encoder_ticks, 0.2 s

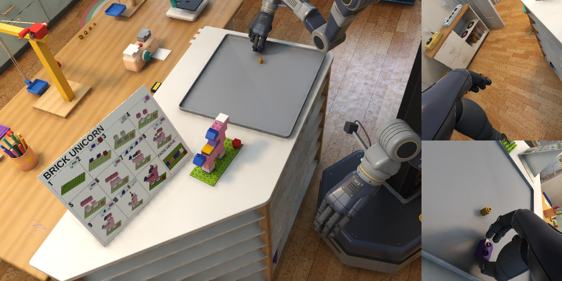R joints 98 32 -11 68 45 -107 -115, 180 -605 30, 11 -17 -98, 85 53 0, 36, tips 15 22 124, 23 73 125, 6 73 125, -10 40 66, -21 39 59. L joints 46 52 -52 107 35 -98 26, 517 231 235, 0 0 -100, -100 0 0, 96, tips 15 12 123, 21 -106 124, 4 -106 125, -13 -107 122, -28 -104 102. Torso joints 573. Base. Camera 909 553 1139, -22 -59 -78, -86 49 -14
3166,2408,1925,2824,2558,835,743,36,15,22,124,23,73,125,6,73,125,-10,40,66,-21,39,59,2569,2643,1457,3269,2441,932,2344,96,15,12,123,21,-106,124,4,-106,125,-13,-107,122,-28,-104,102,573,0,0,2048

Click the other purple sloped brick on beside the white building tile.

3167,2403,1924,2814,2554,848,732,26,16,30,123,23,69,125,6,69,124,-10,40,64,-21,39,58,2570,2643,1457,3269,2441,932,2344,96,15,12,123,21,-106,124,4,-106,125,-13,-107,122,-28,-104,102,573,0,0,2048
